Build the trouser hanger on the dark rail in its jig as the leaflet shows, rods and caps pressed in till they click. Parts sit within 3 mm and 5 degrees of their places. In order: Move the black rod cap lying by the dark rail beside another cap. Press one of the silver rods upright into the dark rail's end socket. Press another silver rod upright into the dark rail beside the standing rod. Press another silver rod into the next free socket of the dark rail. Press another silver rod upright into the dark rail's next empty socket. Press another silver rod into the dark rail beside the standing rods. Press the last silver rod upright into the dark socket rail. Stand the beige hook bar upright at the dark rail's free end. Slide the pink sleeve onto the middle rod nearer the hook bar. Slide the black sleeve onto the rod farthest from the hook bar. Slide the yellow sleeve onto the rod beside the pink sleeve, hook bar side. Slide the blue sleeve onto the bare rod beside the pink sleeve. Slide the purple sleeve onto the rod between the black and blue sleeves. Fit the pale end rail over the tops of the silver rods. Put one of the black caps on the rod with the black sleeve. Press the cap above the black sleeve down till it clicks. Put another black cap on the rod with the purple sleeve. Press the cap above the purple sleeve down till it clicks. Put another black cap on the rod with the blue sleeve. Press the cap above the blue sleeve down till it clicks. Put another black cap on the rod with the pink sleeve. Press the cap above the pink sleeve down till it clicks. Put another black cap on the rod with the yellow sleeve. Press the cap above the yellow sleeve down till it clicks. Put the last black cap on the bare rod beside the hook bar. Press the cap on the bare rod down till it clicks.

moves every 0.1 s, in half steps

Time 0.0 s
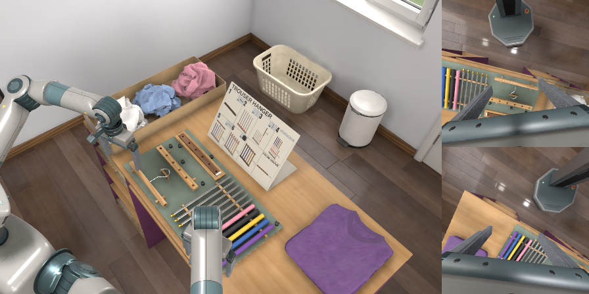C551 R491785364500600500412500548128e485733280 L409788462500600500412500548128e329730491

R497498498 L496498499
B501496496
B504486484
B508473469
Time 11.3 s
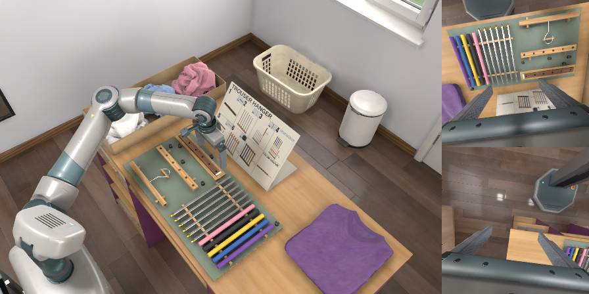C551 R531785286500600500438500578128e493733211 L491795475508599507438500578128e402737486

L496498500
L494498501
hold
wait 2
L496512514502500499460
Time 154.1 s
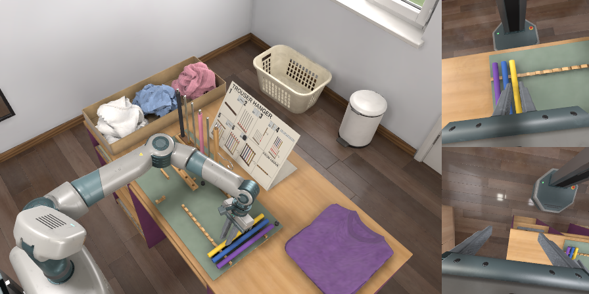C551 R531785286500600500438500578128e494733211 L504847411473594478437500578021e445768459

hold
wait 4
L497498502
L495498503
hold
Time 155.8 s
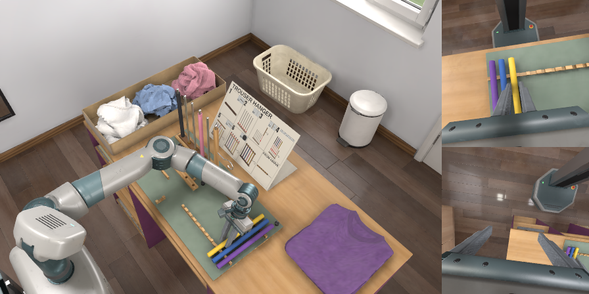C551 R531785285500600500438500578128e494733211 L504853411473594478437500578021e445772459

hold
hold
hold
L497498502500500500493
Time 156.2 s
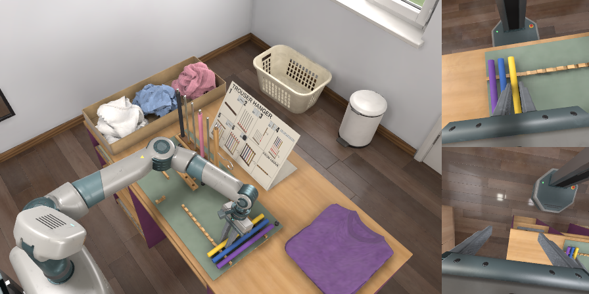C551 R531785285500600500438500578128e494733211 L504854411473594478437500578021e445773459

hold
hold
L497498502
L497498502500500500497
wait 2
L496468509503500498500
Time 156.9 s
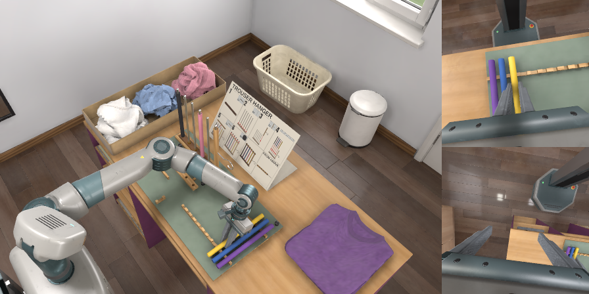C551 R531785285500600500438500578128e494733211 L504854411473594478437500578017e445773459

L495438519506500494500
L491408542512498484500e471424535
L486396565518500476500
L484392585523500468500
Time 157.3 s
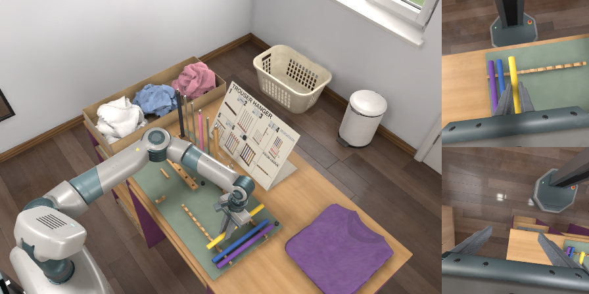C551 R531785286500600500437500578128e494733211 L503844415478596482437500578017e440762465

L483392595527500466500
L483392599527500466500
L483392599529500465500
L483392599529500465500e411422546
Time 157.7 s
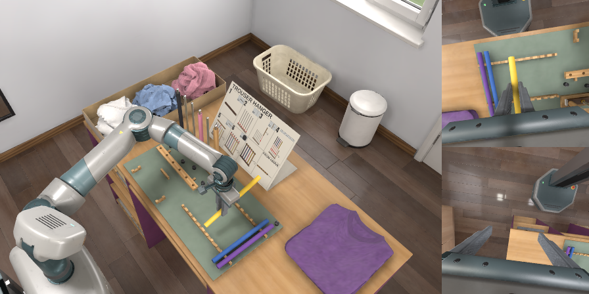C551 R531785286500600500438500578128e494734211 L501826431497600497437500578017e426747475

L481392600529500463500e408424541
L482390602529500463500e404432538
L480390603529500463500e402442535
L482392602529500463500e402450530
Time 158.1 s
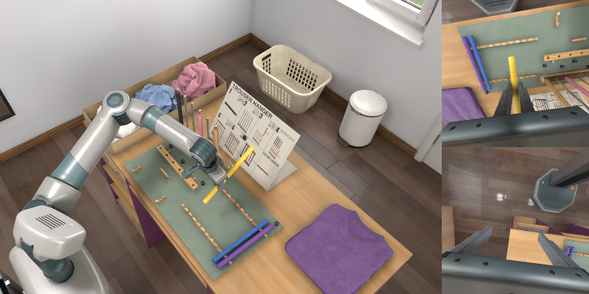C551 R531785285500600500438500578128e494733211 L498806450521596516437501578017e409735482

L481392605529500463500
L481392605529500463500
L481390605531500462500
L480392603531500462500
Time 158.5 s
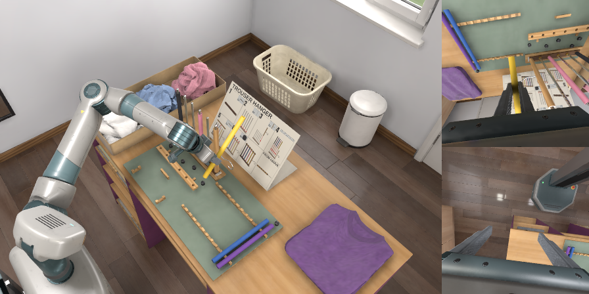C551 R531785286500600500438500578128e494734211 L495788468541585532438501578017e392730487

L479392604531500462500
L478394602531500462500e404498518
L479394604531500462500
L476396603531498462500
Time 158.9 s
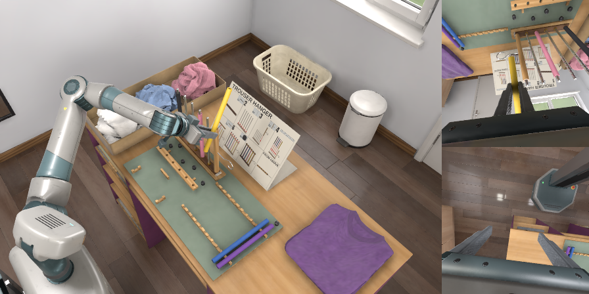C551 R531785286500600500438500578128e494734211 L492770485558567546438500578017e375729490

L477398601531498462500
L476400599529500463500
L477410593528500464500e427528509
L480446571521500472500e445530508
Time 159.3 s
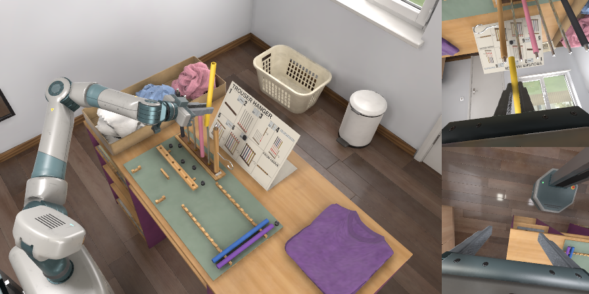C551 R531785286500600500438500578128e494734211 L489754502570545555438500578017e361734492

L486486545515500482500
L493508520508500491500
hold
hold
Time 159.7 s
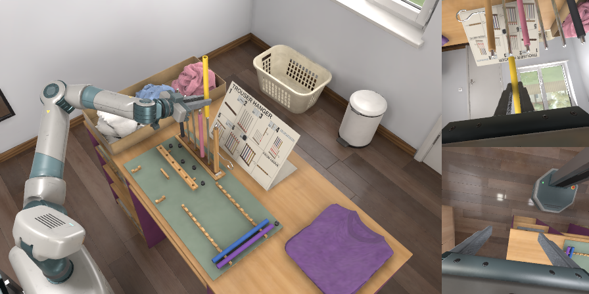C551 R531785286500600500438500578128e494734211 L487753508573535558438500578017e356738493

hold
hold
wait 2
L497504499
L499508498
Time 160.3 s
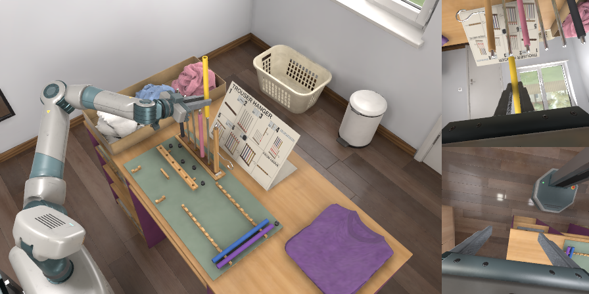C551 R531785286500600500438500578128e494734211 L487753508573535558438500578017e356738493

L499520498
L497532499
L497552499
L497570499
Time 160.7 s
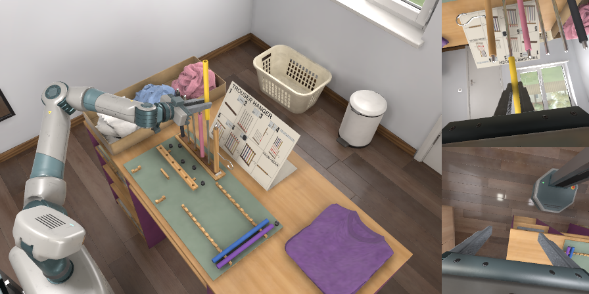C551 R531785286500600500438500578128e494734211 L487757508573535558438500578017e357741494

L497594499e503542510
L496612500e503550510
L496626500e506560510
L497630499e510566510
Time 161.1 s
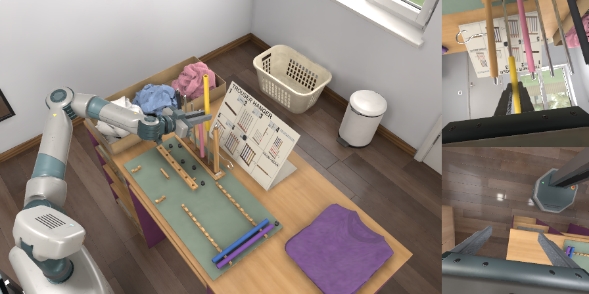C551 R531785286500600500438500578128e494734211 L487773508573535558438500578017e357749496

L497632499e514564508
L497632499
L496632498
L496632498
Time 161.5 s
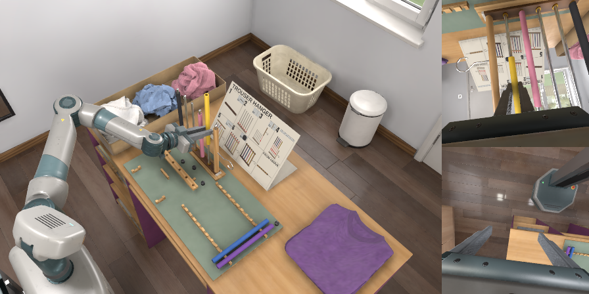C551 R531785286500600500438500578128e494734211 L487798508573535558438500578017e359760497

L496630498e519570501
L497626499e516564500
L497612499e520556498
L497594499e515546498
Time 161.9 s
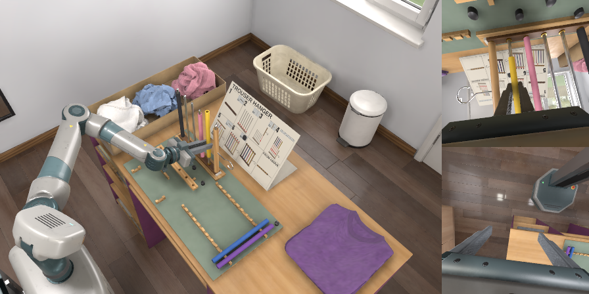C551 R531784286500600500438500578128e494733211 L487817508573535558438500578017e361771497

L497570499e512538498
L497548499
L497528499
hold
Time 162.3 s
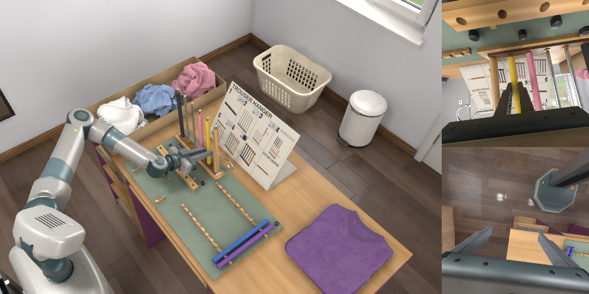C551 R531784286500600500438500578128e494734211 L487830508573535558438500578017e363777497

hold
hold
hold
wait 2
L497498499500500500510
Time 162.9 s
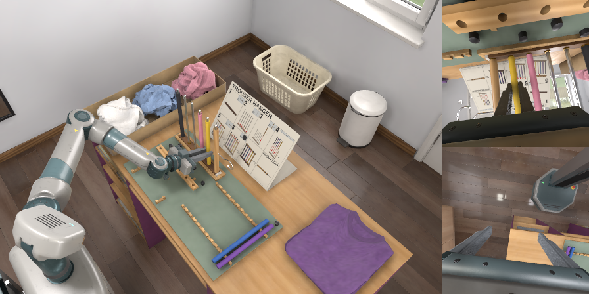C551 R531785286500600500438500578128e494734211 L487830508573535558438500578017e363777497

L497498499500500500509
hold
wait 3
L481496488
L465494471498500501500
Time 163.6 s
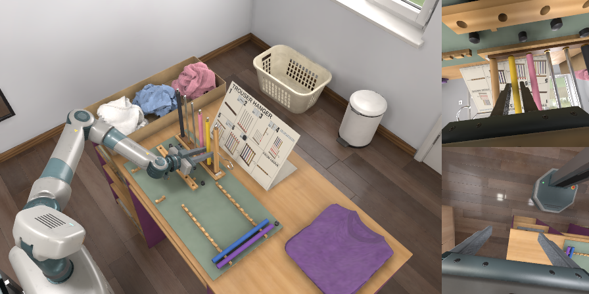C551 R531785286500600500438500578128e494734211 L487830507573535558438500578026e362777497

L451496443494500506500
L452498419489500513500e497482502
L475504404482500522500
L506512400477500532500
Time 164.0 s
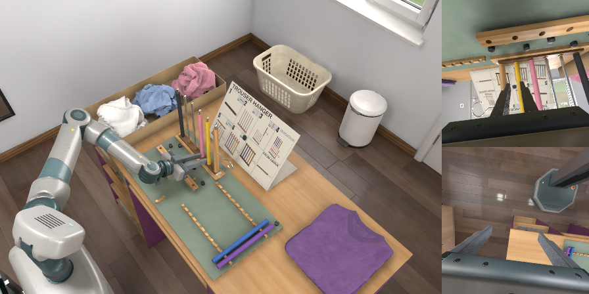C551 R530784286500600500438500578128e494734211 L480830496571543556438501578026e361775497

L525518398472500536500
Re503500501 L534520398470500540495e615454492
L533520396470500540500e618452488
Re504500502 L531516397469500538500e618450481
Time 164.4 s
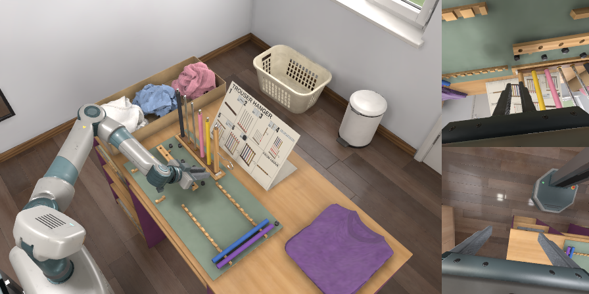C551 R531785286500600500438500578128e494734211 L484833481561562549438500578021e378769496

L531516397469500538500
L531516397469500538500
L530514395469500538500
L529514396470500540500
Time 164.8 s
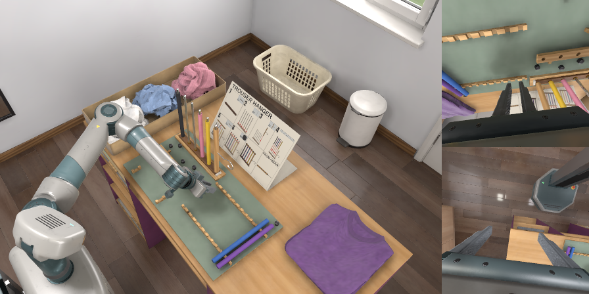C551 R531785286500600500438500578128e494734211 L491836462543584534437500578021e397763492

L529512396469500538500e607478453
L529512396467500539500e603488451
L529510396469500538500e598498449
L528510395469500538500e596510446
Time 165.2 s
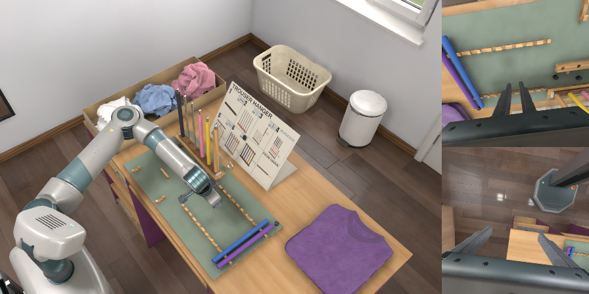C551 R531784285500600500438500578128e494734211 L496839445522596518437500578021e415760484

L528512395469502538500e598514438
L528510395469500538500
L528506395468500537500
L528504395468500537500
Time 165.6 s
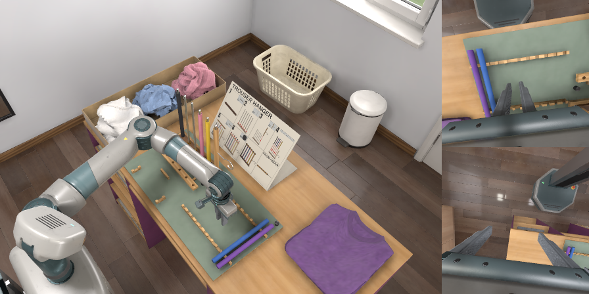C551 R531785285500600500438500578128e494734211 L501841429502600502437500578021e431763473

L529506396468500537500
L528512399470500536500
L523524415476500530500
L516536436482500522500
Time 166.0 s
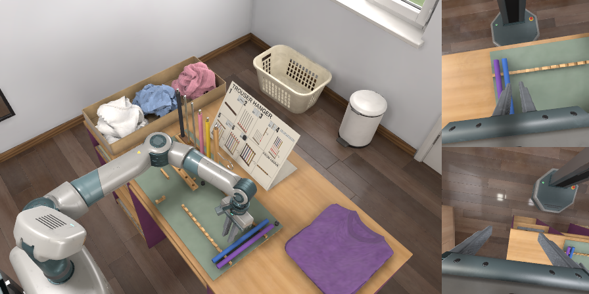C551 R531785285500600500438500578128e494734211 L507843411479596483437500578021e445770460

L508530461489500513500
hold
hold
hold
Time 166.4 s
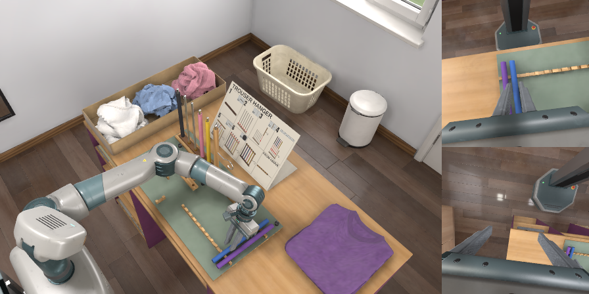C551 R531785286500600500438500578128e494734211 L508847406473594478437500578021e448775455

hold
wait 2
L497508502
L498518504
L499526503
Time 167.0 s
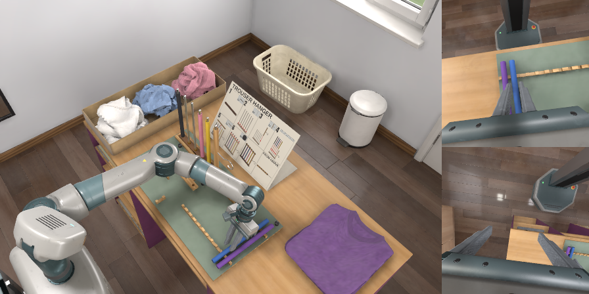C551 R531785285500600500438500578128e494734211 L508848406473594478437500578021e448775455

L498526501
L497526499e503508494
L497524499e502506495
Le503506494
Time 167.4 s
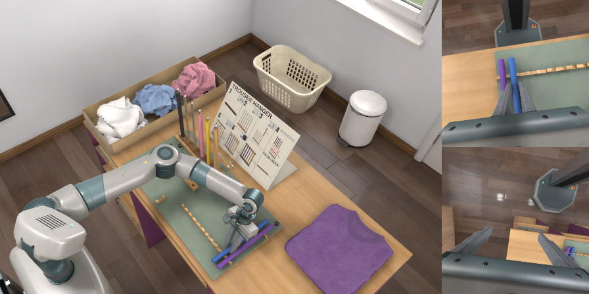C551 R531785285500600500438500578128e494734211 L508852406473594478437500578021e448777454

hold
hold
hold
L497498502500500500493
hold
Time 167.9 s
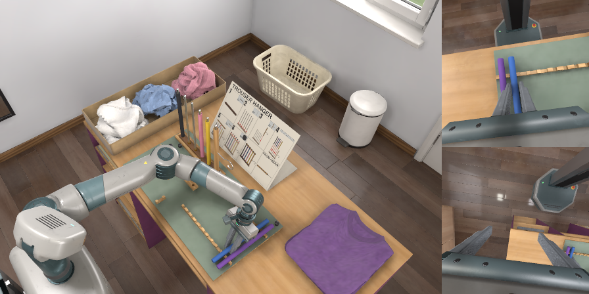C551 R531785285500600500438500578128e494734211 L508854406473594478437500578021e448778454

hold
hold
hold
L497500502502500499497
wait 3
L494470510502500499500
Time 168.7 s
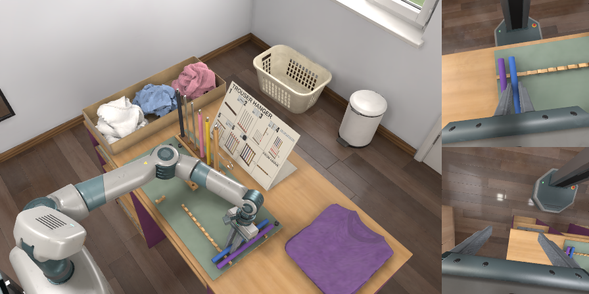C551 R531785285500600500438500578128e494734211 L508854406473594478437500578017e448778454

L491442521504500495500
L484414546511500487500
L477406568516500479500
L471404590520500475500e434418574
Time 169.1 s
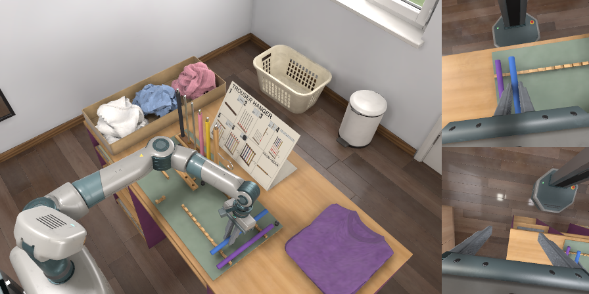C551 R531785286500600500438500578128e494734211 L506843412479596483437500578017e444770461

L468406601521500472500e425416575
L466410607523500471500
L467410608524500470500
L467410608524500470500
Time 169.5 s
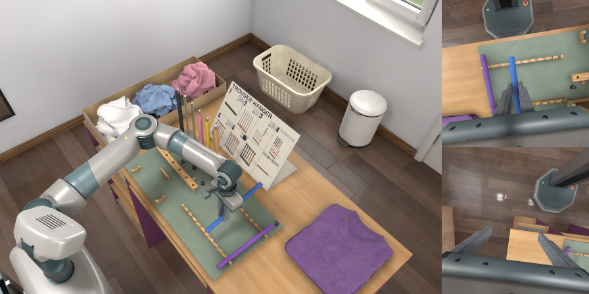C551 R531785286500600500438500578128e494734211 L502830427494600494437501578017e430756474

L466408607524500470500
L466408607524500470500
L466408607524500470500
L467408608524500470500e399450541
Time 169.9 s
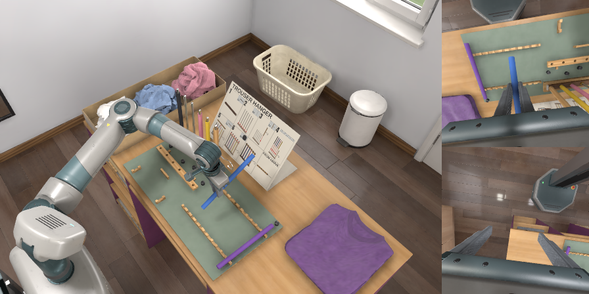C551 R531785286500600500438500578128e494734211 L496813447514599510437501578017e413747483

L465408609524500470500
L465408609526500469500
L464408610526500469500
L465408612526500469500
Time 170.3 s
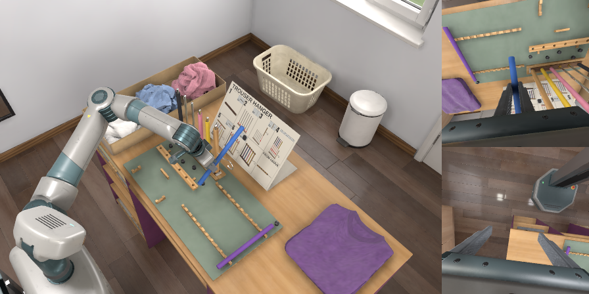C551 R531785285500600500438500578128e494734211 L491797466531592524438500578017e395741489

L465408612525500467500
L465408612525500467500e390494521
L464410610525500467500e393500517
L462410611527498466500e395506514
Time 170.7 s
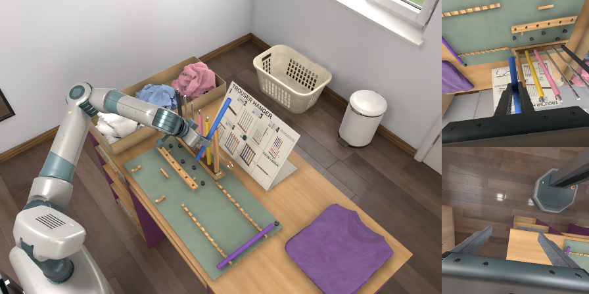C551 R531785286500600500438500578128e494734211 L485782484547580537438501578017e376739493

L462410611527498466500e396514511
L461410614527500466500e398520507
L461408614527500466500e401524503
L461410614527500466500e406526500
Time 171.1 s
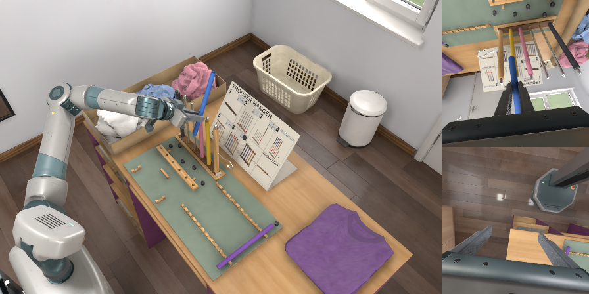C551 R531785286500600500438500578128e494734211 L479767503561564548438501578017e358742494

L460410612527500466500
L460414608527500466500
L461422601524498470500
L470456577518498476500
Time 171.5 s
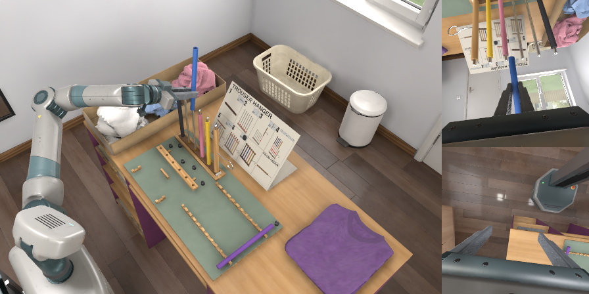C551 R531784286500600500438500578128e494734211 L474755520570546555438500579017e344747494

L479492549512500484500
L491512524507500492500
hold
hold
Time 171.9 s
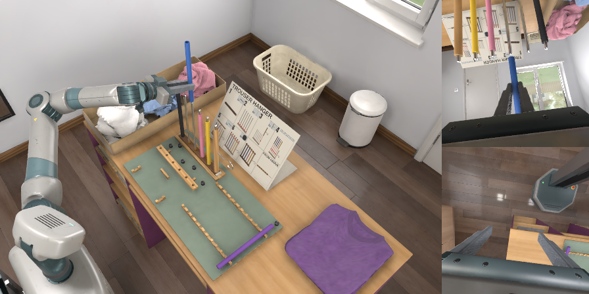C551 R531784286500600500438500578128e494734211 L471753528573535558438500578017e339751493

hold
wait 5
L498498497
hold
hold
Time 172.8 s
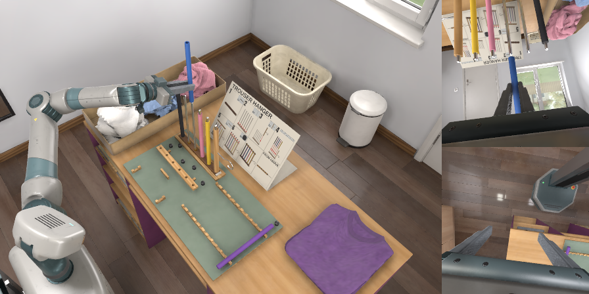C551 R531784286500600500438500578128e494734211 L471753528573535558438500578017e339751493

hold
L499502498
L499508498
L499518498
L499532498
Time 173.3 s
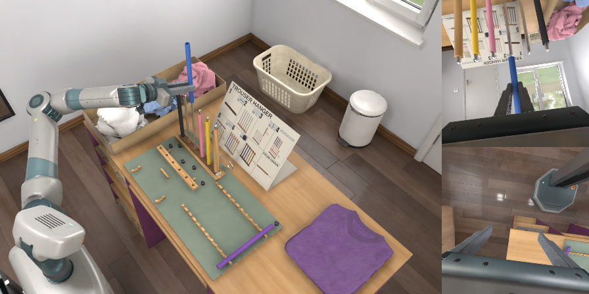C551 R531784286500600500438500578128e494734211 L471754528573535558438500578017e339752494

L499550498
L497570499e491522500
L497594499e487530501
L497614499
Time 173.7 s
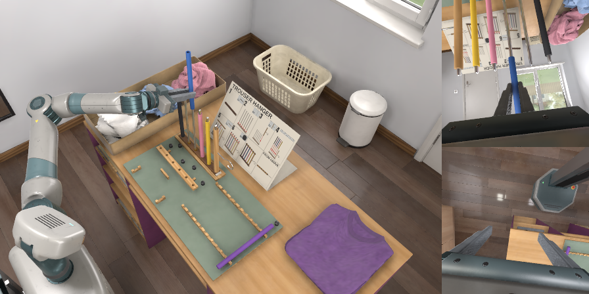C551 R531784286500600500438500578128e494734211 L471765528573535558438500578017e338755494

L498626497
L496630498
L496630498
L496630498e503548501
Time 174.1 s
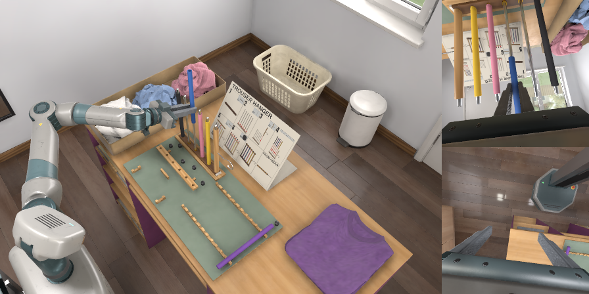C551 R531784286500600500438500578128e494734211 L471787528573535558438500578017e337764494

L497632499e503546501
L497632499e510546501
L497630499
L496628498
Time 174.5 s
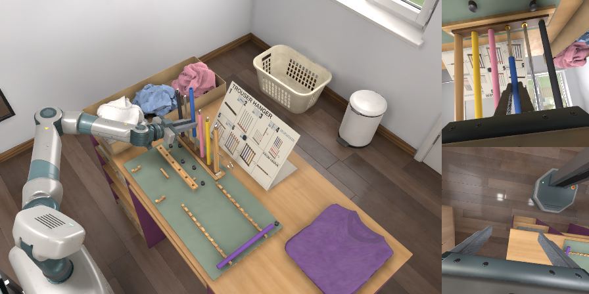C551 R531785286500600500438500578128e494734211 L471809528573535558438500578017e337772494

L497610499
L497592499
L498568497
L497550499
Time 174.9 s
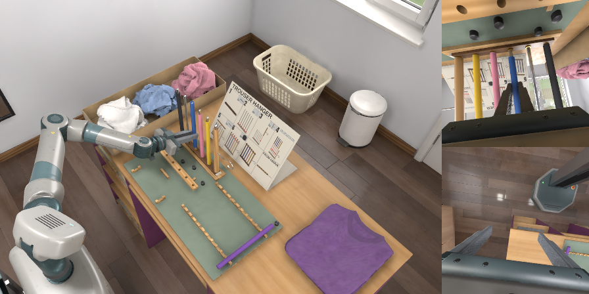C551 R531784286500600500438500578128e494734211 L471825528573535558438500578017e339780494

L497528499
hold
L499502498
hold
hold
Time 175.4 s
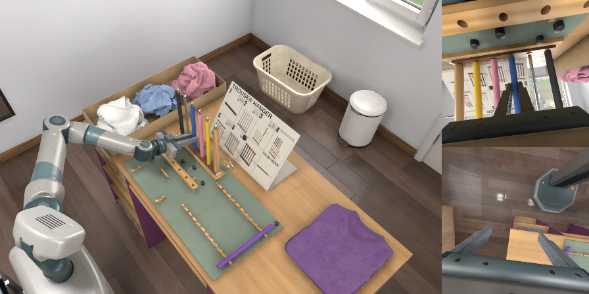C551 R531784286500600500438500578128e494734211 L471830528573535558438500578017e340782494

hold
hold
L497498499500500500510
L497498499500500500509
hold
